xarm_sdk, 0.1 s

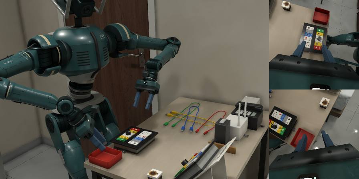R 402 -205 126, 37 44 -82, 76 -65 -1, 50. L 321 101 167, 12 -59 -80, -98 -19 -1, 57. Base. Camera 1262 -824 691, -69 65 -32, 70 71 -6
right.set_servo_cartesian([402.1, -205.0, 126.5, -179.4, -35.1, 49.4])
right.set_gripper_position(386)
left.set_servo_cartesian([320.9, 100.9, 167.1, -179.6, -37.2, -79.3])
left.set_gripper_position(440)
base.move(0.0, 0.0, 0.0)

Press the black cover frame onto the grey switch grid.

right.set_servo_cartesian([402.2, -205.1, 126.2, -179.4, -35.1, 49.4])
left.set_servo_cartesian([321.0, 100.1, 166.7, -179.7, -37.2, -79.3])
left.set_gripper_position(541)
base.move(-0.1, 0.0, 0.0)
